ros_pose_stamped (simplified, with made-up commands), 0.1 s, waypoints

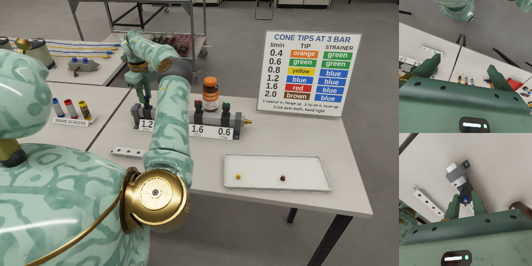R 619 -73 128, 0 0 -100, 89 -46 0, 28. L 291 166 372, 1 0 -100, 0 100 0, 110. Base. Camera -195 -344 674, 75 6 -66, 5 -100 -4
right_pose: {position: {x: 0.6186, y: -0.0732, z: 0.1280}, orientation: {x: -0.853, y: -0.522, z: -0.003, w: 0.001}}
right_gripper: {position: 0.0277}
left_pose: {position: {x: 0.2910, y: 0.1664, z: 0.3717}, orientation: {x: -0.001, y: 1.000, z: 0.002, w: 0.003}}
left_gripper: {position: 0.1100}
base: {forward: 0.0000, left: 0.0000, turn_left: 0.000}

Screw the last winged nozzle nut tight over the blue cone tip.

right_pose: {position: {x: 0.6185, y: -0.0738, z: 0.1276}, orientation: {x: -0.985, y: -0.170, z: -0.001, w: 0.005}}
right_gripper: {position: 0.0241}
left_pose: {position: {x: 0.2915, y: 0.1654, z: 0.3723}, orientation: {x: -0.001, y: 1.000, z: 0.000, w: 0.000}}
base: {forward: 0.0000, left: -0.0001, turn_left: -0.001}
